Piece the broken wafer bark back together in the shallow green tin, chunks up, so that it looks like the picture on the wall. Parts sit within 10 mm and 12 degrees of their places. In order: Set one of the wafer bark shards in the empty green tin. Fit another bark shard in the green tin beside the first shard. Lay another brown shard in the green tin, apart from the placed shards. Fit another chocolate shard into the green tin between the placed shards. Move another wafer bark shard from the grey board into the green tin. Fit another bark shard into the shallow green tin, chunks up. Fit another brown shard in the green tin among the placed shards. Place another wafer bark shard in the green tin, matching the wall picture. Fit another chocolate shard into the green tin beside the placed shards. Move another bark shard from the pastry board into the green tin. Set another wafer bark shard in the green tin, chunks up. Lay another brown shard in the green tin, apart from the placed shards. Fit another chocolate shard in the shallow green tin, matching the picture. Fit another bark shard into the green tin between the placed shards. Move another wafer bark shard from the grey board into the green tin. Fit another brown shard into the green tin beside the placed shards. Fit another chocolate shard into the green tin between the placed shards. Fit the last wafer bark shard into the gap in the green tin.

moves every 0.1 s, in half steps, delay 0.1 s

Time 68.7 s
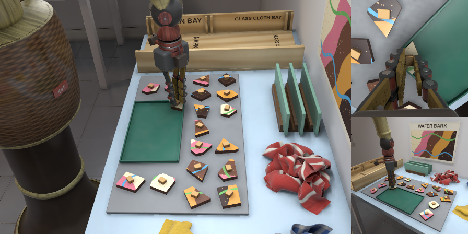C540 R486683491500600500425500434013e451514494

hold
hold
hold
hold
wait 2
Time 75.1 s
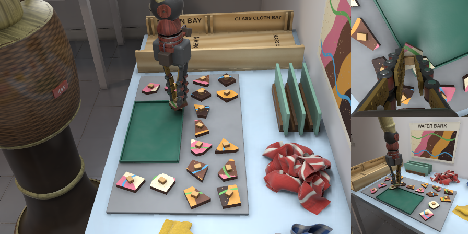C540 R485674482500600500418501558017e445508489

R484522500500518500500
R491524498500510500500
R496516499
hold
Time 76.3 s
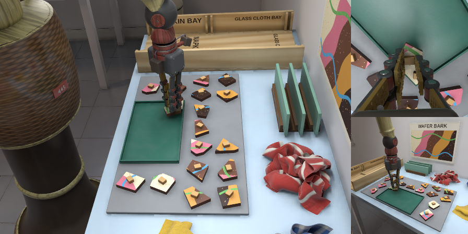C540 R482680482500600500427500568017e448512488

R498506499
R498506499
R501504498
R500504500
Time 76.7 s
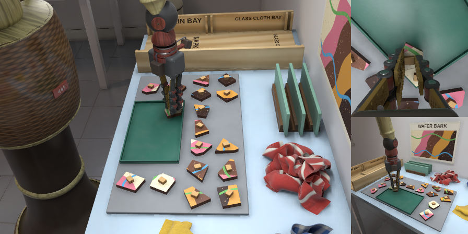C540 R483682482500600500427500568017e449514488

R497502500
hold
hold
hold
R498498499500498500509
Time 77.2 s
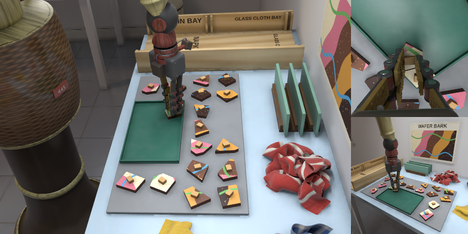C540 R483682482500600500427500568017e449514488

hold
hold
hold
hold
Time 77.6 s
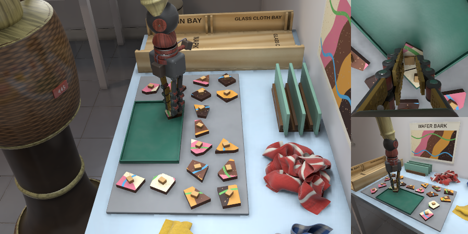C540 R483683482500600500426500567023e449514488

hold
R497494500
R496482499
R495468496501500498496
R492462488501494498500
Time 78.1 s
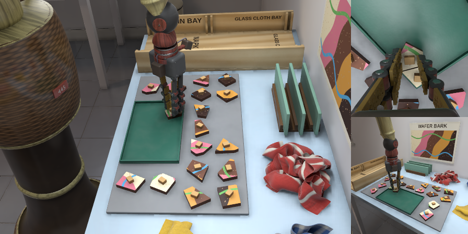C540 R483681482500600500426500567026e447512488

R485466474500486500500
R477480451500472500500
R470490431500460500500
R460498412500450500500
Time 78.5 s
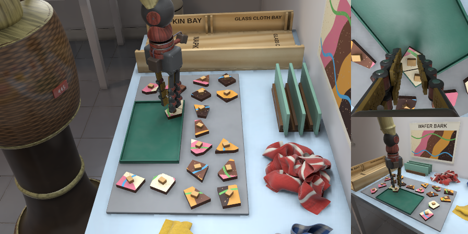C540 R481676477500600500420500559023e444508485

R456498401497444500500
R452498397497440500500
R453496398497440500500
R453496398499440502500
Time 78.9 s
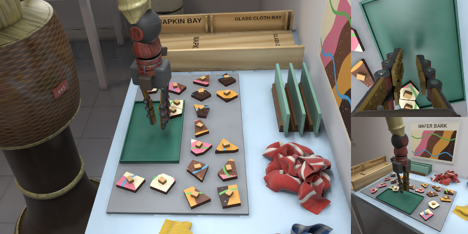C540 R472676455501600500402501520022e437508468

R453498398499440502500
R453498396499440502500
R454498397497440500500
R458496408497446500500
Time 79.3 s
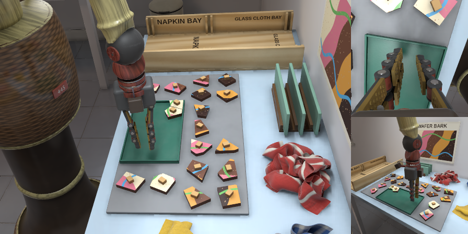C540 R464676437500600501401501484022e432509458

R463498423497454500500
R473502442499466502500
R482506463499476502500
R490506481499486502500
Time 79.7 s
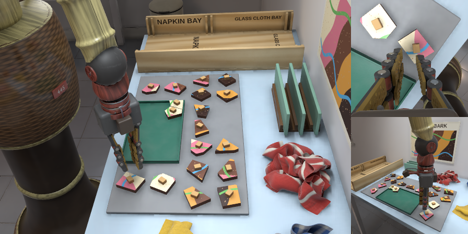C540 R457676421501600501412501453022e426510448

R497504492
R498502499
hold
hold
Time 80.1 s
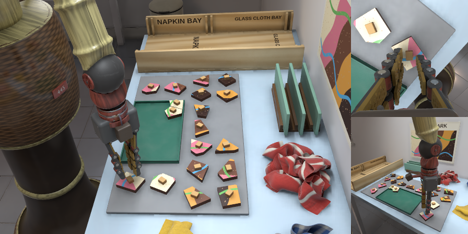C540 R456678418500600500415500447022e426512445

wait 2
R497496503
hold
R499496504
hold
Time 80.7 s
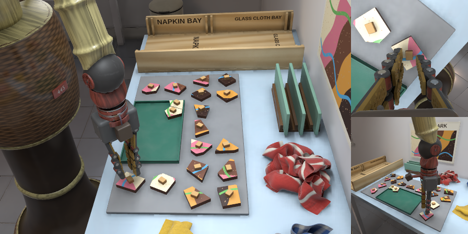C540 R456678418500600500415500447022e426512446

hold
hold
R499504502
R499512502
R499520502
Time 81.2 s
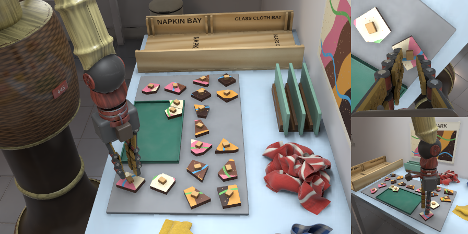C540 R456679418500600500415500447022e426512446

R500522500
R500518500
R499510502
R499502502
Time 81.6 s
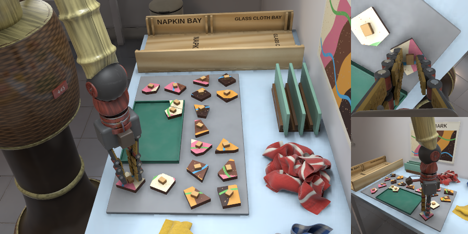C540 R456683418500600500415500447022e428516444

R499498502
R499498502498500499489
hold
hold
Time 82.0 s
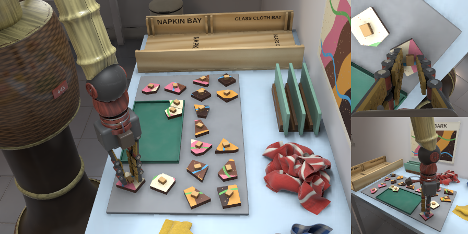C540 R456684418500600500415500447022e428517444

hold
R499496502
hold
hold
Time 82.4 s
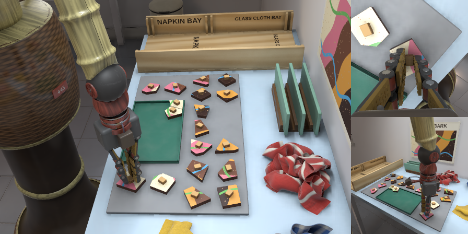C540 R456684418500600500415500447013e428517444

hold
R499482502
R499468504500498500500
R500456516500496500500
R498460533500494500500
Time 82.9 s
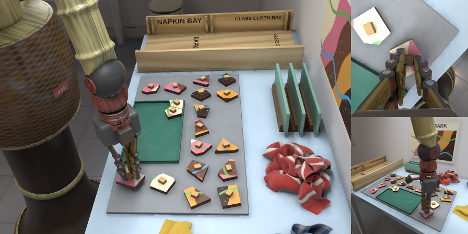C540 R456680418500600500415500447013e427514445

R503466558500492500500
R504476581500488500500
R507486602500482500500
R505492613502480501500
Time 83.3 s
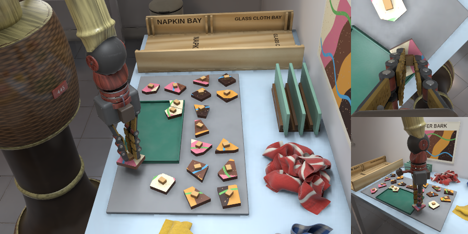C540 R456674431500600499419500441013e427507453

R506496619502480501500
R507498620501480498500
R507498620501480498500
R506498619503480500500
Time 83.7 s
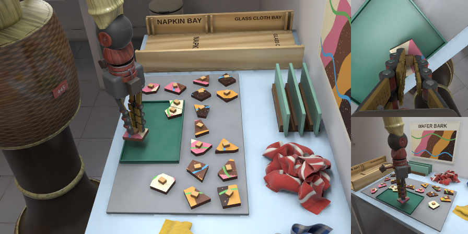C540 R458674455500600499429500430013e432504467

R506498619503478500500
R505498616503480500500
R505498605501482498500
R502498589500484500500
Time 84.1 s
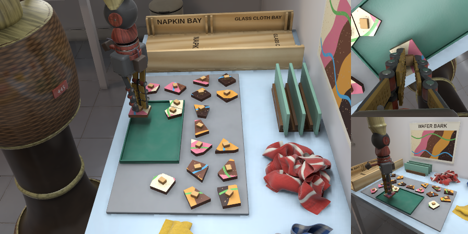C540 R459674479500600499439500420013e436503483

R502504565502488501500
R502512544503492500500
R500522524
R499526510501498498500
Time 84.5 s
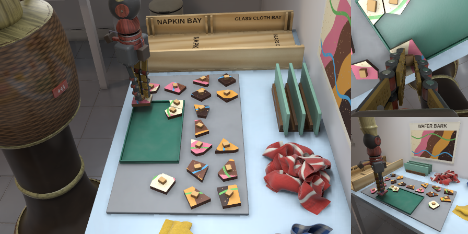C540 R460676492500600500446500416013e439504494

R500516503
hold
hold
hold
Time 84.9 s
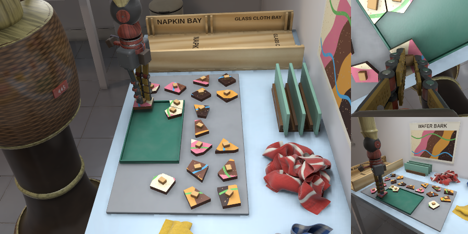C540 R460679492500600500446500416013e441507494

hold
hold
R497498497
hold
R497496497
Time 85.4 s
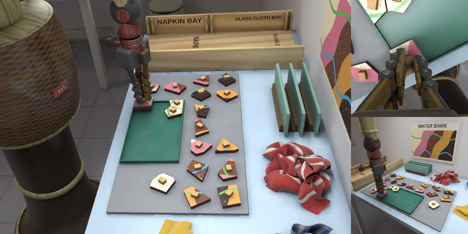C540 R460679492500600500446500416013e441507494

hold
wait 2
R498500499
R498502499
R498504499
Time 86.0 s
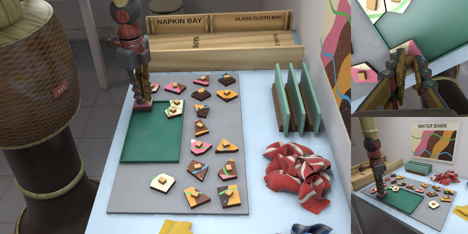C540 R460680492500600500446500416013e441507494

R498506499
R497508500
R496506502
R495504503
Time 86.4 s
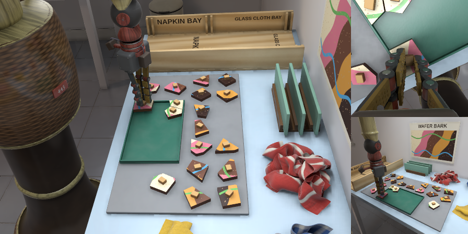C540 R460682492500600500446500416013e443509494

R496504502
R496504499
hold
R498496499
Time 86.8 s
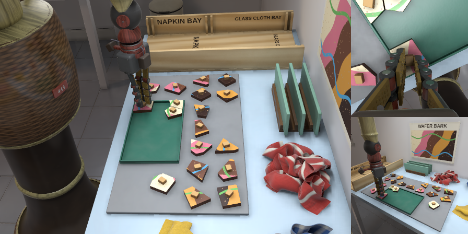C540 R460683492501600500446500416013e443510494

R497496500
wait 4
R498498499500500500509
hold
hold
hold
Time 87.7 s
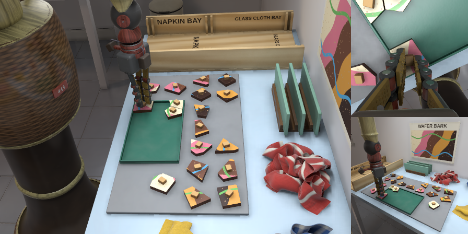C540 R460683493500600500446500416013e443510494

hold
R496496499
hold
R497484500
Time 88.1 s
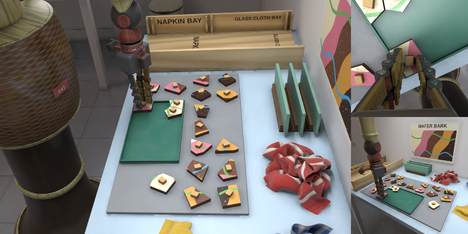C540 R460683492500600500446500416022e443510494

R498472499502500501504
R501464487500494500500
R504466471500486500500
R508476446500472500500
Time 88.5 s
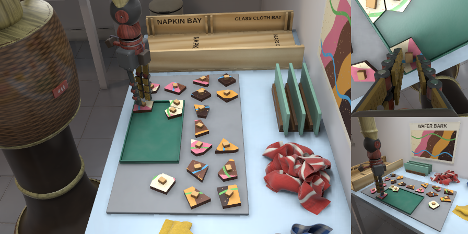C540 R460679492500600500447500415022e441507494

R513486421500460500500
R518494397499448502500
R522498384499442502500
R522498376500436500500
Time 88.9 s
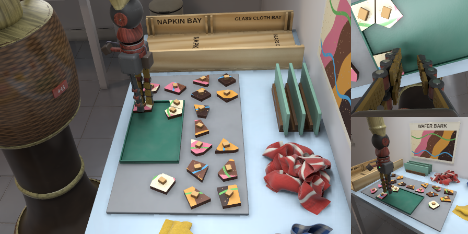C540 R463676477500600500471500404026e439505483

R521498375500434500500
R521496375497436500500
R521498375497436500500
R524496375497436500500
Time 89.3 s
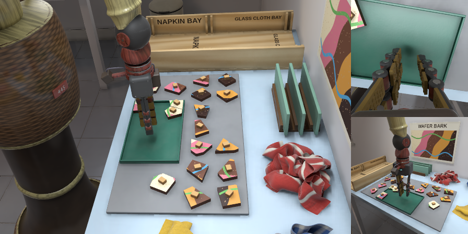C540 R468676452499600501515501401026e437508467

R524498375498436499500
R522498384498440499500
R516498400497448500500
R510500427497460500500
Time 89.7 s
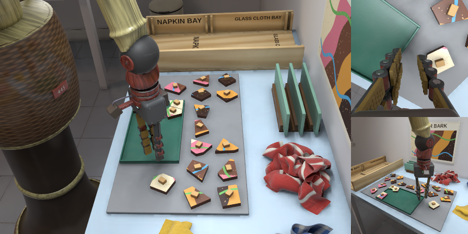C540 R473676427500600502556501417026e435512453

R509502450497472500500
R505504473497484500500
R503504487498492499500
hold
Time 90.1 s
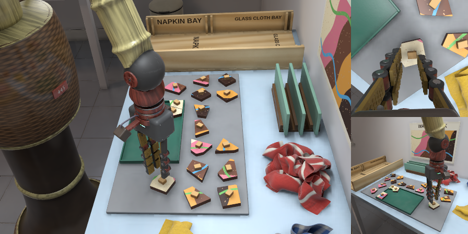C540 R475677415499600501573501431026e435516447

hold
hold
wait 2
R499496504
hold
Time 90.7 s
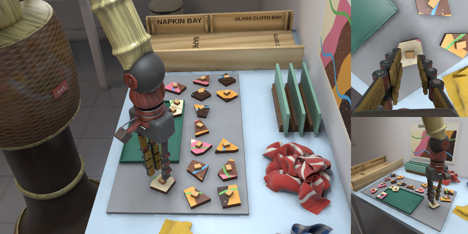C540 R476677415500600501573501432026e435517447

hold
hold
R498506499
R498514499498498499500
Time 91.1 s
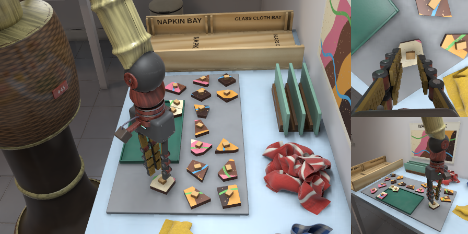C540 R476677415500600500573501432026e435516447

R500522500
R499522502
R499518502
R497510500
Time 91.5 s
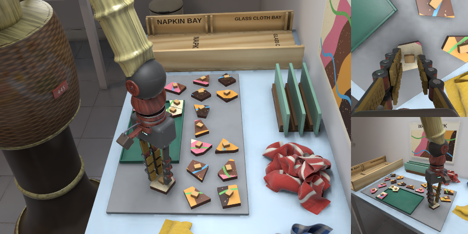C540 R476683415500600500574500433026e437521446

hold
hold
R499498502500500500489
hold
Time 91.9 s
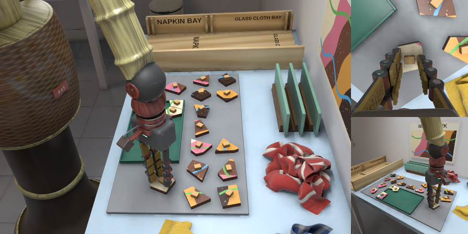C540 R476683415500600500574500433026e437521446

hold
hold
hold
hold
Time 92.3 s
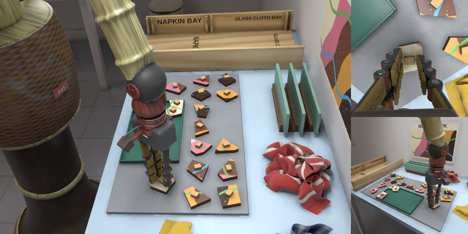C540 R476683415500600500574500433020e437521446

hold
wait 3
R499482502
R497466503500502500500
R498456511500512500500
